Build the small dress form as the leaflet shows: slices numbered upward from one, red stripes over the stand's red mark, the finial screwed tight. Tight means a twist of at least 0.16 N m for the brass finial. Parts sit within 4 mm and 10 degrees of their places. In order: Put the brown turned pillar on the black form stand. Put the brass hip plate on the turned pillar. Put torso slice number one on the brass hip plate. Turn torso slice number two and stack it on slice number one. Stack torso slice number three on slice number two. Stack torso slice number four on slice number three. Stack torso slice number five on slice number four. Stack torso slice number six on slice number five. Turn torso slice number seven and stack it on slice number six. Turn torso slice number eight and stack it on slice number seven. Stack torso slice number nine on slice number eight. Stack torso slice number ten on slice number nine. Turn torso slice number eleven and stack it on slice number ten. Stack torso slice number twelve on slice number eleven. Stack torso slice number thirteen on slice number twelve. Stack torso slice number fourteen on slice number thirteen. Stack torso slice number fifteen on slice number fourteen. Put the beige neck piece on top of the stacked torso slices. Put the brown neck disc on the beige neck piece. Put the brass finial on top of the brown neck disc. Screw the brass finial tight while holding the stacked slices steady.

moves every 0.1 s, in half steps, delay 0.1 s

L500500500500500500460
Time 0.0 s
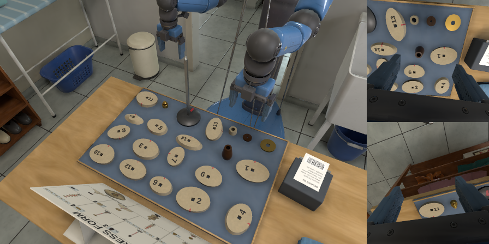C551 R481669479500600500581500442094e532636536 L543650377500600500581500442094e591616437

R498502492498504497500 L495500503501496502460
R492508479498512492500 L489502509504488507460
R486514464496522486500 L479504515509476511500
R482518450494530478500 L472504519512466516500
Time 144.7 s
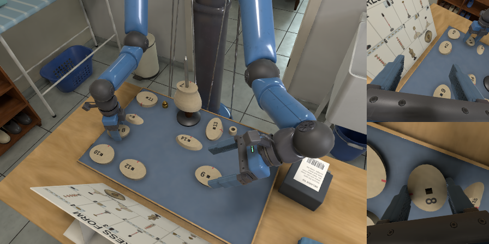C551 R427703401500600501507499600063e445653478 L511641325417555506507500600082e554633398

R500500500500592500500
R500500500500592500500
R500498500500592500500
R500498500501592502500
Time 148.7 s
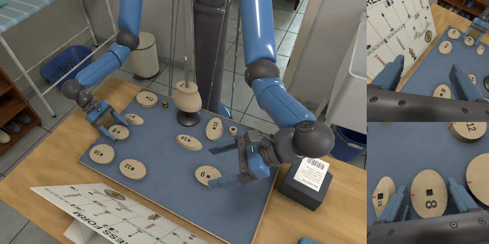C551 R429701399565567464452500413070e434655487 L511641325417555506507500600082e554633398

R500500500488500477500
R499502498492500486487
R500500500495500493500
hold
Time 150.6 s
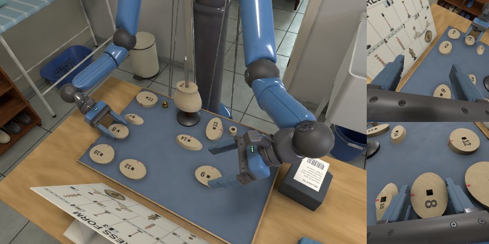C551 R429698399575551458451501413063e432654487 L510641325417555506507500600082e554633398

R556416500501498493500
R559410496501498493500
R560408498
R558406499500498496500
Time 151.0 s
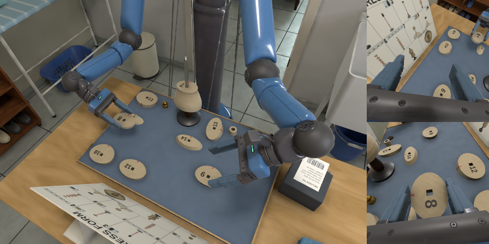C551 R441680399577548459452504412063e437657490 L511641325417555506507500600082e554633398

R557408501498498496500
R559408505497498497500
R560408509
R559410511497498499500
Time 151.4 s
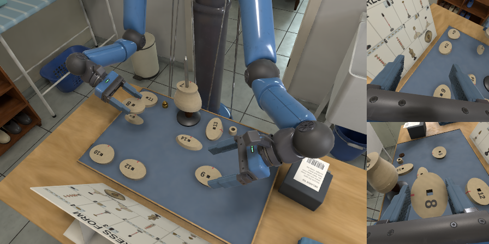C551 R453659399579547460453504412063e441657490 L510641325417555506507500600082e554633398

R562412517
R565416520496498502500
R568422525496500502500
R570426531496500502500
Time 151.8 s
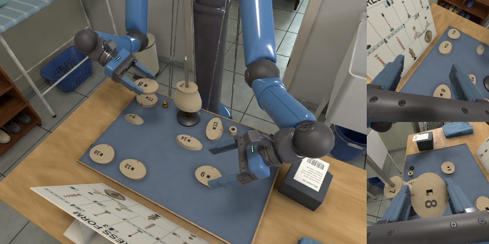C551 R467640402578547460453502412063e444657488 L511641325417555506507500600082e554633398

R575432537
R578440540499500503500
R581454546502502504500
R577468547
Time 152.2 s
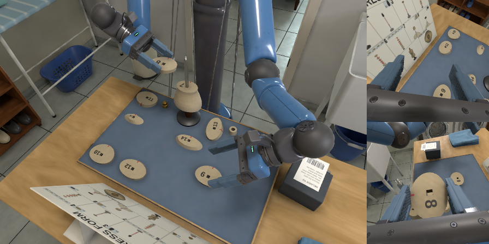C551 R484625410577548458453499412063e448657487 L511641325417555506507500600082e554633398

R561490539503500501500
R537508525503500501500
R516510513503500501500
hold
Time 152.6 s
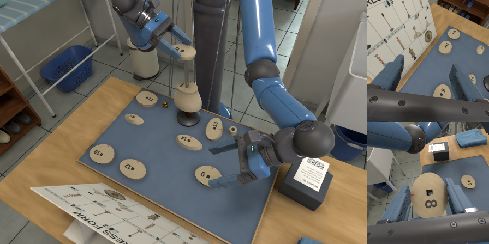C551 R497623418576550458452500412063e453658489 L511641325417555506507500600082e554633398

hold
hold
R506500498498498501500
R510502498
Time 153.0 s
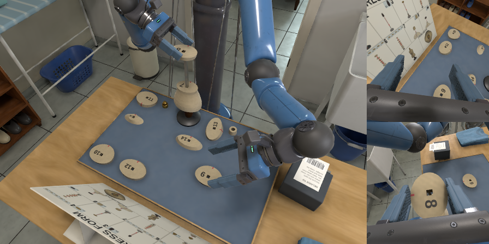C551 R497623419576551459452501412063e454658490 L510641325417555506507500600082e554633398

R506512499
R503524501
R500528500
R498532501
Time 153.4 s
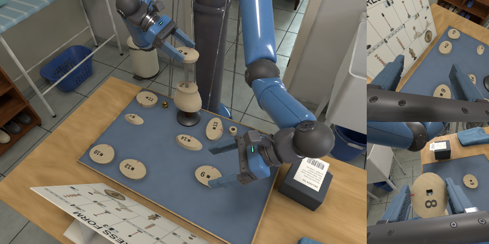C551 R499626418576551459453500412063e454659492 L511641325417555506507500600082e554633398

R498544501
R500562500
R500582500
R498592501
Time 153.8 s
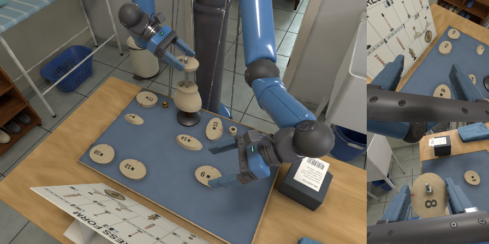C551 R499636418576551459453500412063e454661500 L511641326417555506507500600082e554633398

R498584501
R501568502
R501546502
R500528500500500500514
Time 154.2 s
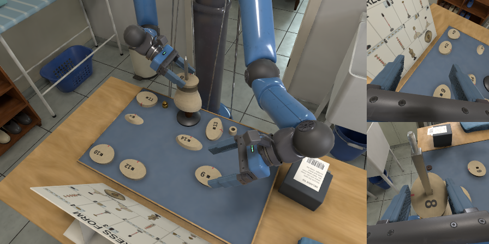C551 R499654418576550459453500412063e454663513 L511641325417555506507500600082e554633398

R498514501
hold
hold
hold
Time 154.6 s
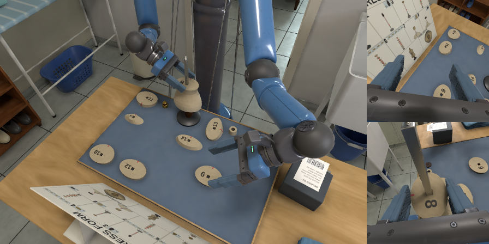C551 R498658418576550459453500412067e454663515 L511641325417555506507500600082e554633398

R500498500
hold
hold
hold
R486488508
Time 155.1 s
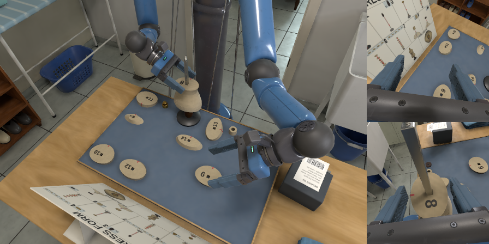C551 R498658418576550459453500412077e454663515 L511641325417555506507500600082e554633398

R471476515500500500507
R461466517
R457462512496500502500
R454462489492496501500
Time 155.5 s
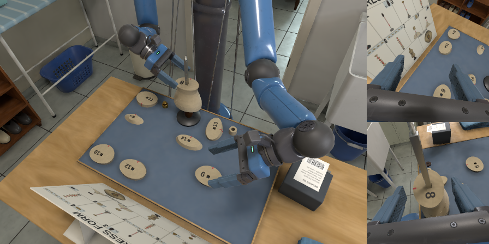C551 R492652421576550459453499412084e454663515 L511641325417555506507500600082e554633398

R455466461488494503500
R463476431486492504500
R474488411486492504500
R491502404488494503500
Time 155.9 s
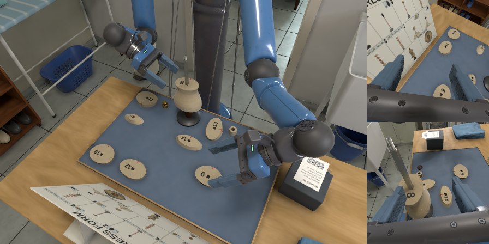C551 R483646411577548458457490410084e452662504 L511641326417555506507500600082e554633398

R506510404491496500500
R523520407
R534528413499500498500
R544536420501502497500
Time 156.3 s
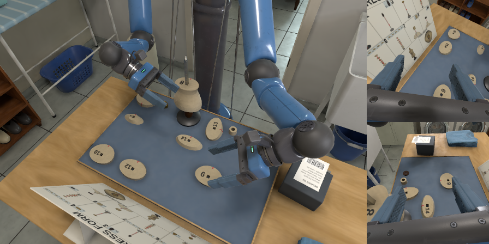C551 R485649390579546458460486409084e449657487 L510641325417555506507500600082e554633398

R551542426504504498500
R556546432506504499500
R560548437510506498500
R563550444513508499500
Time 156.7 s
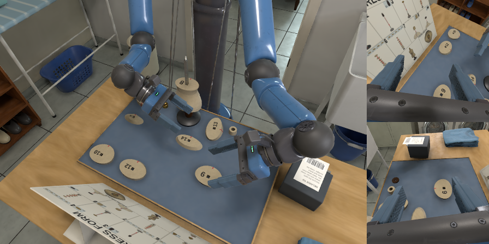C551 R497658374579546459459490409084e452653476 L511641325417555506507500600082e554633398

R564546451513510499500
R551534463511510500500
R535522476510508498500
R519510489
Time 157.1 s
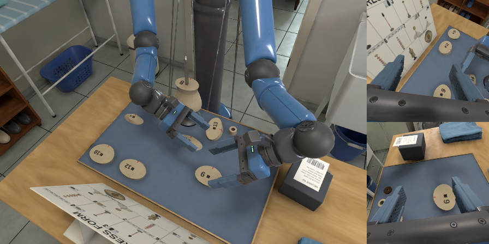C551 R508667364577549459453499412084e457648468 L511641325417555506507500600082e554633398

hold
hold
hold
R500502500 L500500500
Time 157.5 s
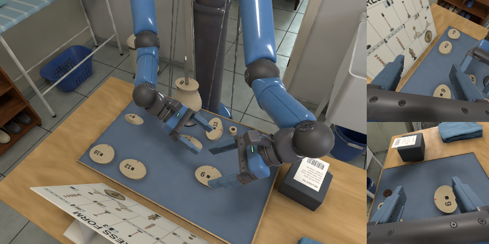C551 R510668363577549458452501412084e458647467 L510641325417555506507500600082e554633398

R500510500e500508500 L500508500e500508500
R500524500e500524500 L500524500e500524500
R500540500e500538500 L500540500e501538502
R500550500e501542502 L500550500e501544502
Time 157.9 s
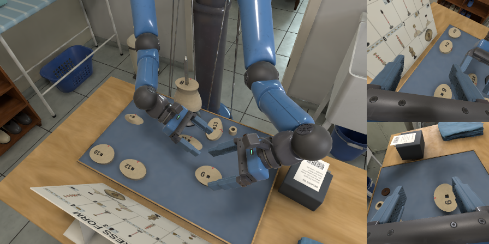C551 R510672363577549458452501412084e458649467 L511645325417555506507500600082e554635398

R500548500e501542502 L500550500e501544502
R501544502e500542500 L501544502e501542502
R501538502e500540500 L501538502e500540500
R501534502e500540500 L501534502e500538500
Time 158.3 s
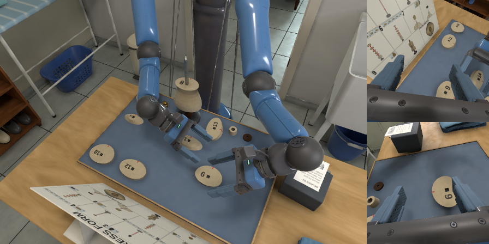C551 R510682363577549458452501412084e458659467 L511655325417555506507500600082e554644398

R500524500e499538498 L500524500e500536496
hold
hold
hold
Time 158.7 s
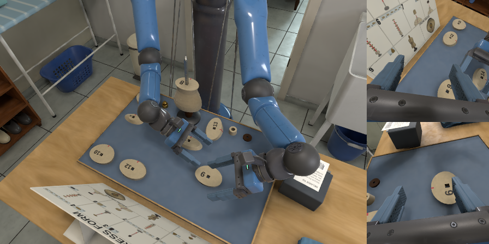C551 R510686363577549458452501412084e458666467 L511659325417555506507500600082e554651398

hold
hold
R504510483501502502500
R508518464
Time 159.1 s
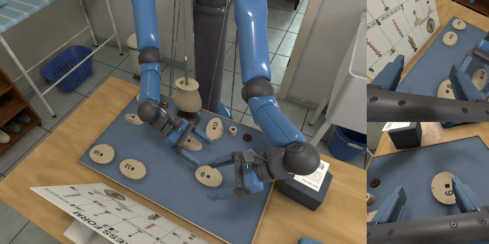C551 R510687363577549458452501412084e458665467 L511659325417555506507500600082e554651398

R516518447
R520516441501502502500
R518516457
R510516478
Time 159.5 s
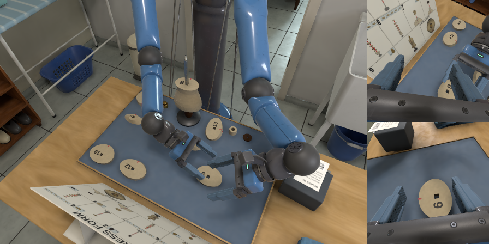C551 R514691351576550458451501413084e461658457 L511659325417555506507500600082e554651398

R503510492
L499498503
R501500502
hold
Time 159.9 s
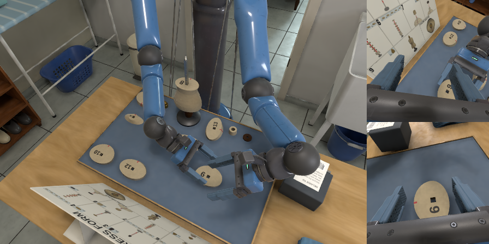C551 R515692349575550458451501413084e461654453 L511659325417555506507500600082e554651398

R500504500500498500500
R500520500
R501536502
R501542502
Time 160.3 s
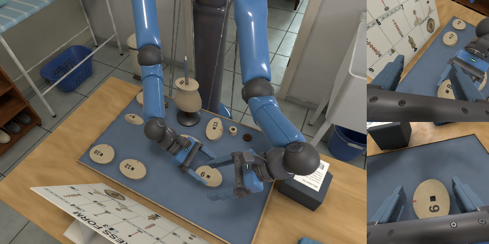C551 R515696350576550458451501413084e462654453 L511659325417555506507500600082e554651398

R500534500
R500520500
hold
hold
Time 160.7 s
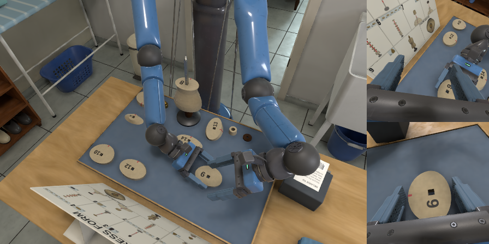C551 R515702350576550458451501413084e462652451 L511659325417555506507500600082e554651398

R501500502500500500482
hold
hold
hold
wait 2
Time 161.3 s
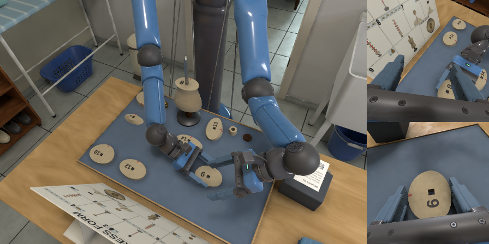C551 R515702350576550458451500413073e462652451 L511659325417555506507500600082e554651398

hold
R498498501500500500492
hold
R500500500
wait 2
R500498500 L500498500
R500488500e500490500 L500490500e500490500
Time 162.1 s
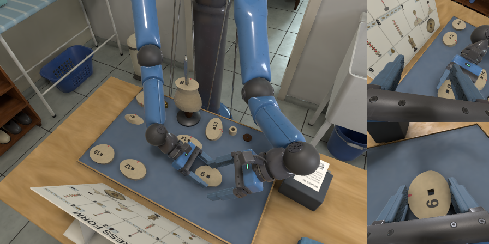C551 R515702350576550458451500413072e462652451 L511659325417555506507500600082e554651398

R500474500e500474500 L500474500e500474500
R501464502e500462500 L501464502e500464500
R501466502e500464500 L501466502e501466502
R499478503e500478500 L501478502e500478500
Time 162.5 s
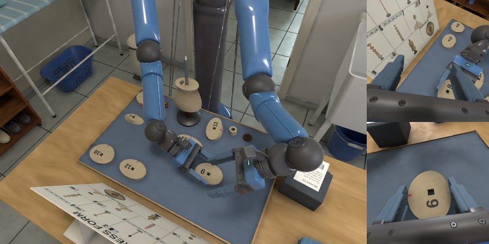C551 R515696350576550458451500413072e462647451 L511653325417555506507500600082e554646398

hold
hold
hold
hold
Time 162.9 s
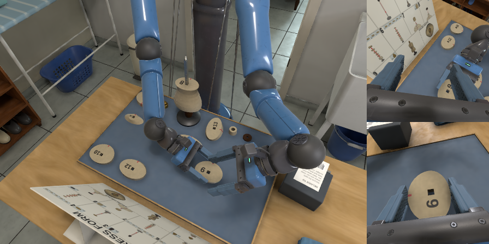C551 R515694350576550458451501413072e462644451 L511652325417555506507500600082e554644398

hold
R497478508502498499500
R492456517503496497500
R486432523502494495500
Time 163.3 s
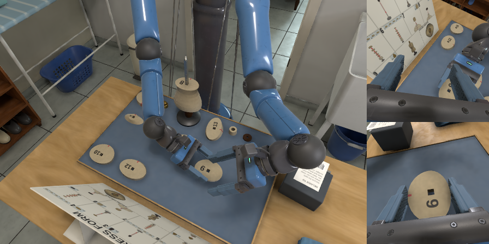C551 R514691351576550459452502412072e461645452 L511652325417555506507500600082e554644398

R484412529501494493500
R483402531501496493500
R484400533
R483402536500498496500
